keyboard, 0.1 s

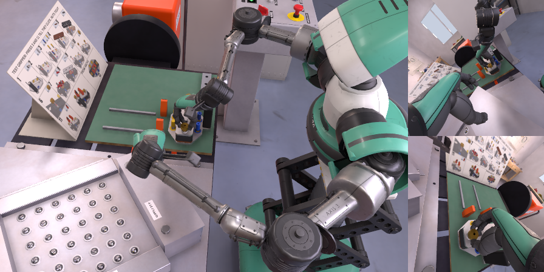R 2 862 853, 0 100 -1, -76 0 65, 14, tips 10 31 124, 24 61 126, 5 58 124, -10 42 56, -22 41 51. L -66 772 637, -1 98 21, 2 21 -98, 67, tips 15 -6 125, 24 -88 126, 6 -88 125, -10 -40 66, -21 -39 59. Base. Camera 951, 5 73 68, 100 -7 0

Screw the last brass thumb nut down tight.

R> q1 x13 thumb -2 -3 1 index 1 2 1 middle 0 2 1 little 0 -1 -1
